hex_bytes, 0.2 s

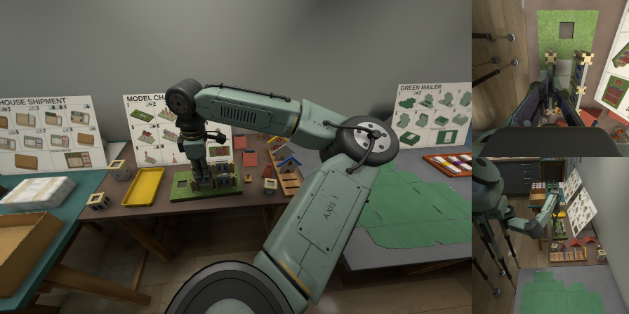R -112 388 349, 0 100 -1, -14 1 99, 6. Base. Head -5 43. Camera 1346, 0 68 73, 100 0 0

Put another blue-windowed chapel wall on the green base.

8028028DB800800800FFA800800800800800
